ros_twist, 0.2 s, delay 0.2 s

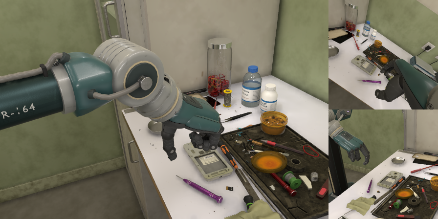R 554 -380 137, -1 17 -99, 100 10 1, 50, tips 15 14 125, 24 79 126, 6 79 125, -10 40 66, -21 39 60. Camera 398 -757 447, 26 83 -49, 94 -33 -8

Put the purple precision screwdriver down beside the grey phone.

finished: true
